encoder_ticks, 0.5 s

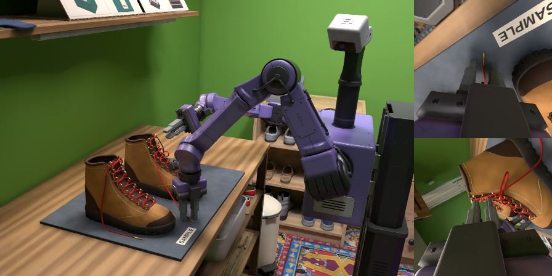R joints 82 38 107 93 -71 -41 97, 622 14 196, 44 82 -36, -34 -22 -92, 12. L joints 154 -9 -2 115 26 -47 141, 457 231 22, 0 1 -100, 69 73 0, 26. Torso joints 603. Base. Camera 58 1267 671, 30 -89 -34, -94 -33 4
2986,2482,3270,3111,1238,1585,3156,12,3804,1944,2027,3357,2343,1517,3648,26,603,0,0,2048

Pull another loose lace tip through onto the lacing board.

2986,2482,3270,3111,1238,1585,3156,12,3804,1943,2027,3356,2343,1516,3648,0,603,0,0,2048
